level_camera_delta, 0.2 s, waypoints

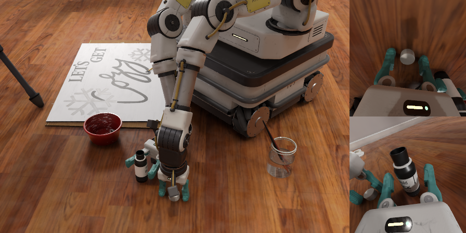R -102 751 792, -57 9 -82, -82 0 57, 65. L -9 782 727, 0 100 1, -96 0 27, 50. Camera 798, -1 59 81, 100 1 0

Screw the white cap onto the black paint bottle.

R499500500500500500461 L501500499499500499460
